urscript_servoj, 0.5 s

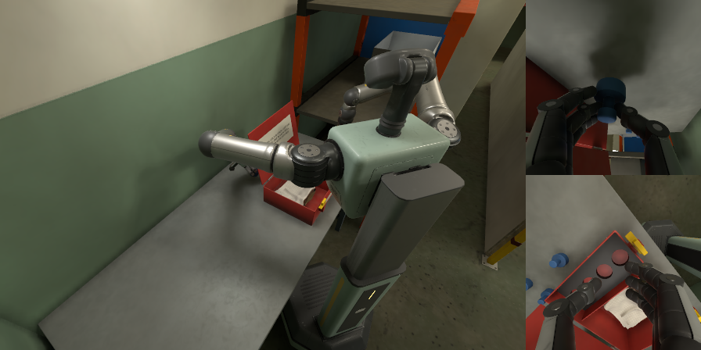R joints 111 32 -117 119 -68 7 -5, 449 -141 215, 0 0 -100, -100 0 0, 34, tips 0 -27 145, 23 25 146, 0 25 147, -23 25 146. L joints 87 52 -117 80 -38 25 -42, 596 283 90, 11 -50 -86, 97 23 0, 13, tips 0 9 144, 23 -32 147, 0 -22 145, -23 -30 146. Torso joints 815. Base. Camera -422 520 1016, 70 -20 -69, -28 -96 -1
servoj([1.9353, 0.5567, -2.0425, 2.0856, -1.1870, 0.1305, -0.0907]) # right
rq_move(186) # right
set_thumb([0.000, -0.027, 0.145]) # right
set_index([0.023, 0.025, 0.146]) # right
set_middle([0.000, 0.025, 0.147]) # right
set_ring([-0.023, 0.025, 0.146]) # right
servoj([1.5100, 0.9081, -2.0389, 1.3882, -0.6690, 0.4350, -0.7405]) # left
rq_move(229) # left
set_thumb([0.000, 0.009, 0.144]) # left
set_index([0.023, -0.032, 0.147]) # left
set_middle([0.000, -0.022, 0.145]) # left
set_ring([-0.023, -0.030, 0.146]) # left
set_torso([0.815])
set_base([0.000, 0.000, 0.0000])

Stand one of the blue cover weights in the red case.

set_thumb([0.000, -0.026, 0.145]) # right
set_middle([0.000, 0.026, 0.146]) # right
set_ring([-0.023, 0.026, 0.147]) # right
servoj([1.5812, 1.0195, -2.0521, 1.4549, -0.7379, 0.4620, -0.7956]) # left
rq_move(255) # left
set_thumb([0.000, 0.000, 0.139]) # left
set_index([0.023, -0.030, 0.146]) # left
set_middle([0.000, -0.010, 0.141]) # left
set_base([0.000, 0.000, -0.0004])
